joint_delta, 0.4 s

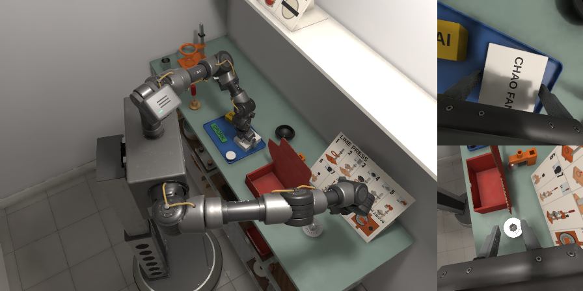R joints 95 10 -136 39 -42 64 -147, 681 -185 260, -15 47 -87, 95 31 0, 39. L joints 75 40 -123 95 -45 -30 -8, 487 354 26, 23 13 -97, 50 -86 0, 110. Torso joints 923. Base. Camera 129 -714 1531, 11 57 -81, 98 -19 0

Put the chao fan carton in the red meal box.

L500500500500500500500477 B500500500
